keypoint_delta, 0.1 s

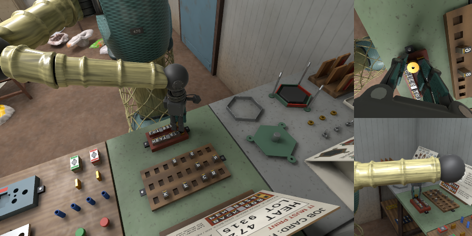R -31 610 492, 0 100 0, -21 0 -98, 36. Base. Camera 1529, -5 76 65, 100 6 0

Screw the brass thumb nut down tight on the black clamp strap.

R501499501490500476510500523 B500500500
